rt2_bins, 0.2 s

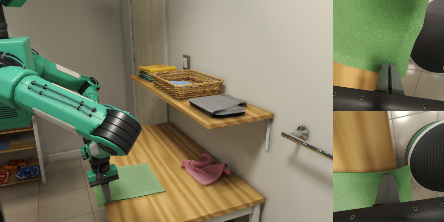R 358 -186 23, 11 0 -99, -99 0 -11, 0. L 357 53 22, 9 -1 -100, -100 0 -9, 3. Base. Camera 228 -1192 679, 34 89 -30, 93 -37 -2

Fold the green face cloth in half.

0 123 127 142 133 110 130 202 125 129 142 124 109 128 202 128 128 128
